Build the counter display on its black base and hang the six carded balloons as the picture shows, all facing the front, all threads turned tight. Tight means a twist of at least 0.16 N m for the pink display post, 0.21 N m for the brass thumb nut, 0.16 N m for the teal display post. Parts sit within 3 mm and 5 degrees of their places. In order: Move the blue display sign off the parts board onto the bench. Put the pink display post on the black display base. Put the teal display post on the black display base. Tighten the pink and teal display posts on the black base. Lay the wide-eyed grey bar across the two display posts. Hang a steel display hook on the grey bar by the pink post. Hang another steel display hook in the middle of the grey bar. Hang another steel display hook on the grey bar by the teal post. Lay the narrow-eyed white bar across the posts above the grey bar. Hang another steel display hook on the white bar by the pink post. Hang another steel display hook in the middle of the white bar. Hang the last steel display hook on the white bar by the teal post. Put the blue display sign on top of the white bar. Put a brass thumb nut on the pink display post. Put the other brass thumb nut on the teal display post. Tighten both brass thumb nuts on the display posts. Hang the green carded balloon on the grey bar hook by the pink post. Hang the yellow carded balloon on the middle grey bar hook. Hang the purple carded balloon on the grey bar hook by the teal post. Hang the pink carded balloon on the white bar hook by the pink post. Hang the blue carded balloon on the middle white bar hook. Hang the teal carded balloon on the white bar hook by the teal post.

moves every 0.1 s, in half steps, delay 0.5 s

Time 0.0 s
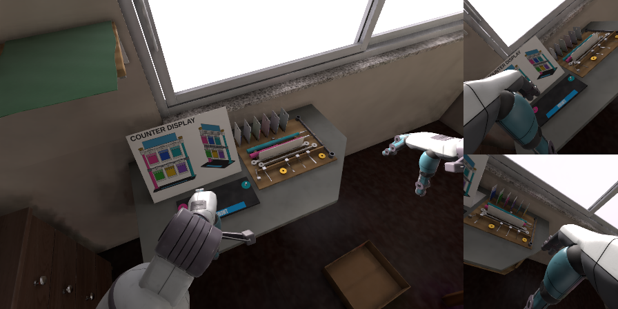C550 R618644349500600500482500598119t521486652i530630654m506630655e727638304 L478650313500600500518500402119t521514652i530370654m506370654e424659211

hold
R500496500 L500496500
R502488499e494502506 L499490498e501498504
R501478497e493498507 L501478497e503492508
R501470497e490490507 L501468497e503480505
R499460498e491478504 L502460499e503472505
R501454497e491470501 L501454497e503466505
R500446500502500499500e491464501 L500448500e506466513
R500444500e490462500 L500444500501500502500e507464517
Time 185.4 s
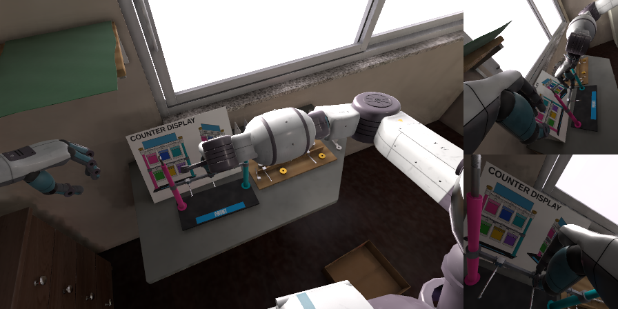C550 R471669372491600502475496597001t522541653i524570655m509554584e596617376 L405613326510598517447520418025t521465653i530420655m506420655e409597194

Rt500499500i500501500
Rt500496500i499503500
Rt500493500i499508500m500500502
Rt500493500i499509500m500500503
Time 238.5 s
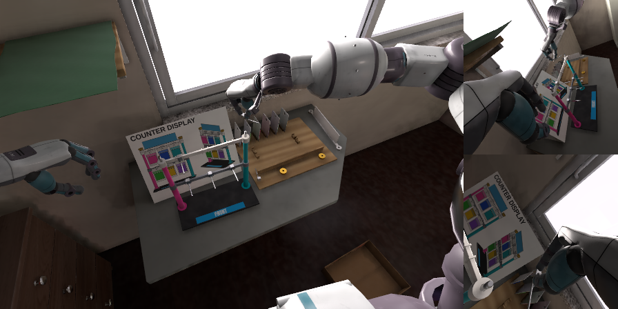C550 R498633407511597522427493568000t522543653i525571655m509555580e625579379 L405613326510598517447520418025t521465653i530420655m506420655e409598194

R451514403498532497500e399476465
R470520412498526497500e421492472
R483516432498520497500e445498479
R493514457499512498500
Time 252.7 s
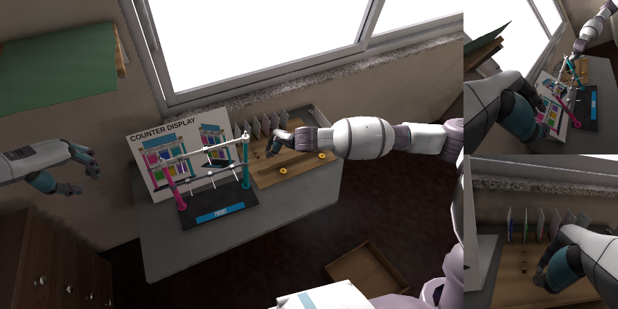C550 R530700417459591501508502600000t522544653i524573655m509555580e664638367 L405613326510598517447520418025t521465653i530420655m506420655e409597194

R500520500
R501516502499504498500t501505499
R500518500t500503499i500496499m500500501
Rm500500503
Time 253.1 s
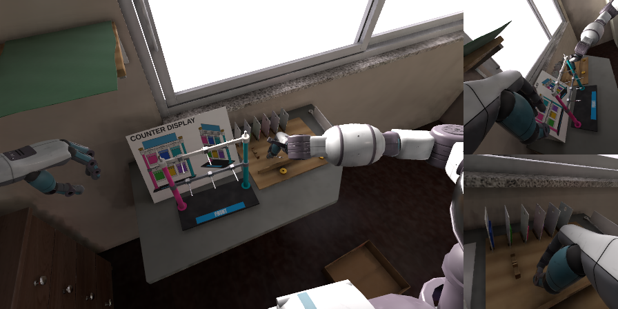C550 R532704418461591513535502594000t522544653i524573655m509555580e657643367 L405613326510598517447520418025t521465653i530420655m506420655e409597194

R499506498t501504499
Rm500499503
hold
Rt500503499i500497499m500500501
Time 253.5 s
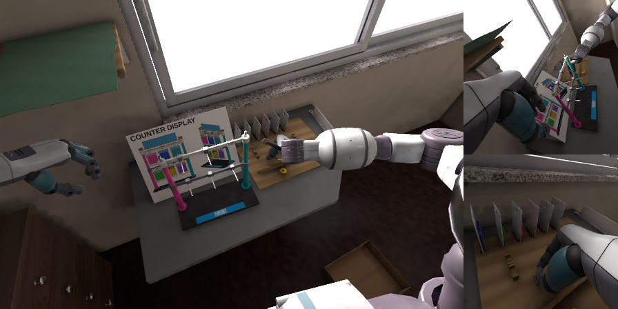C550 R532707419463591516542502591000t522544653i524573655m509555580e655646367 L405613326510598517447520418025t521465653i530420655m506420655e409598194

Rt500501500i500499500m500501500
Rt500499500i500501500m500501499
hold
Rt500499500i500501500
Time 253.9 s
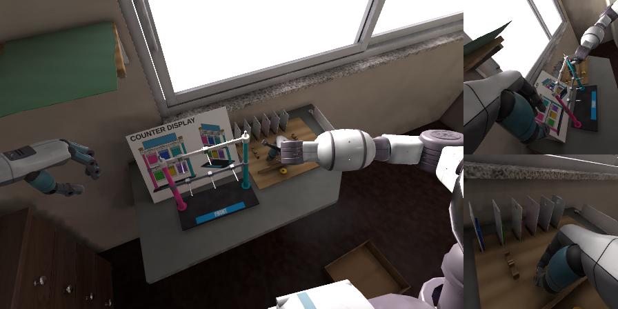C550 R532708419463591516542502591000t522544653i524574655m509555584e654646367 L405613326510598517447520418025t521465653i530420655m506420655e409598194

Rt500499500i500501500
Rt500497500i499503500
Rt500493500i499506500m500500502
Rm500500503
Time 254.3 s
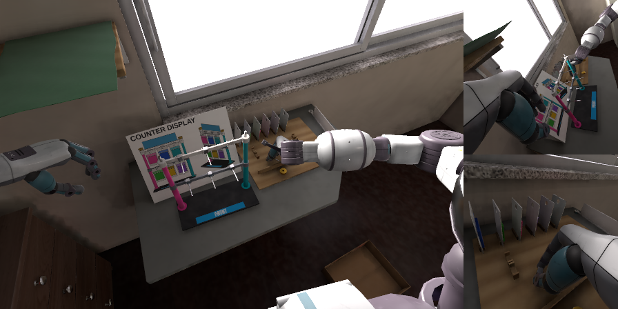C550 R532708419463592515542502591002t522542653i524575656m509555583e654646367 L405613326510598517447520418025t521465653i530420655m506420655e409598194

Ri500504499m500501504
Rm500500503
Rt500499500m500500503
R500496500m500500503
